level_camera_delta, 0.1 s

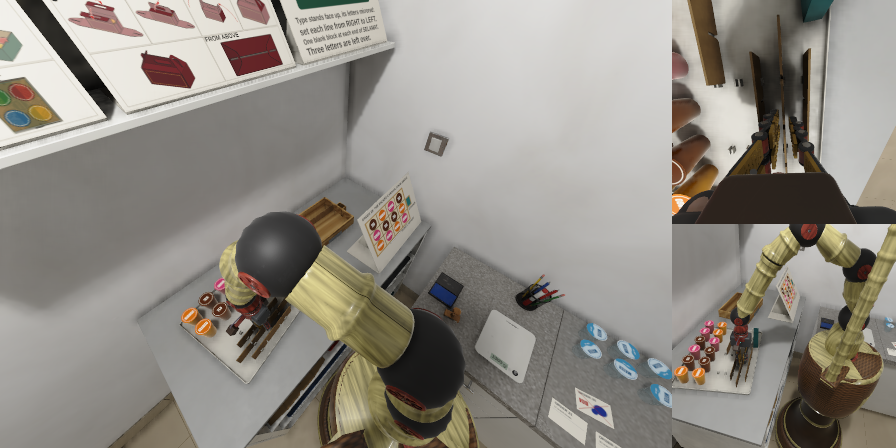R -263 878 267, -1 100 0, 85 1 -52, 15. Base. Camera 1747, 0 75 66, 100 0 0

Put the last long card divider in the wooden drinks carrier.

R500500501500500500485 B500500500
